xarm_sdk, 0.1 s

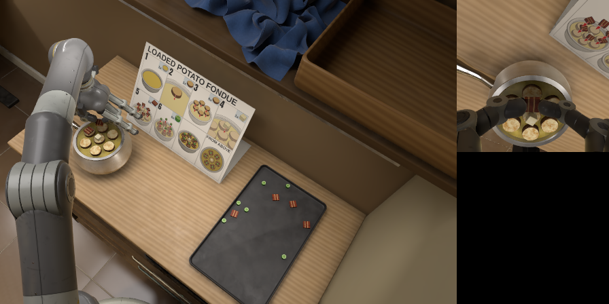R 433 584 933, 3 -3 -100, 73 -68 4, 15, tips 0 -21 158, 30 116 164, 0 17 160, -30 116 164. Base. Camera 285 -141 1923, 36 35 -87, 79 -61 8
arm.set_servo_cartesian([433.0, 583.5, 932.5, 177.5, 0.1, 46.9])
arm.set_gripper_position(82)
arm.move_thumb(0.0, -20.7, 157.6)
arm.move_index(30.3, 115.8, 164.4)
arm.move_middle(0.0, 17.2, 159.6)
arm.move_ring(-30.3, 115.9, 164.1)
base.move(0.0, 0.0, 0.0)

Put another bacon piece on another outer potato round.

arm.set_servo_cartesian([433.8, 583.2, 922.3, 177.6, 0.1, 46.9])
arm.set_gripper_position(67)
arm.move_thumb(0.0, -19.5, 156.7)
arm.move_index(30.3, 115.9, 163.8)
arm.move_middle(0.0, 16.6, 159.5)
arm.move_ring(-30.3, 115.8, 164.2)
base.move(0.1, 0.0, 0.0)
